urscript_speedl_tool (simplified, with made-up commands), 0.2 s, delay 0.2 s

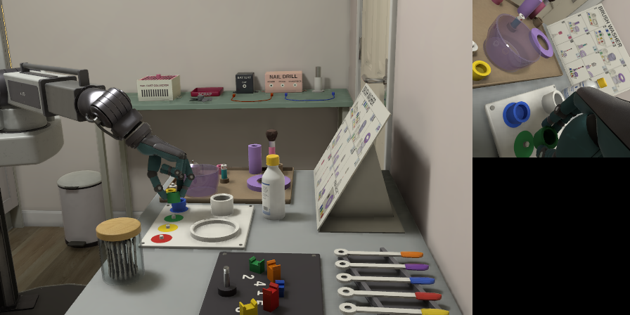R -157 398 1125, 9 96 -28, 95 0 31, 23, tips 15 28 122, 25 65 123, 6 66 123, -8 28 64, -17 31 56. Base. Camera 466, -1 28 96, 100 4 0

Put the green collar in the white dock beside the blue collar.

speedl(in_tool([0.005, 0.002, 0.008, 0.00, 0.00, 0.00]), a=5)
rq_move(232)
set_thumb([0.000, 0.000, 0.000])
set_index([0.000, 0.000, 0.000])
set_middle([0.000, 0.000, 0.000])
set_ring([0.000, 0.000, 0.000])
set_little([0.000, 0.000, 0.000])
set_base([0.000, 0.000, 0.00])
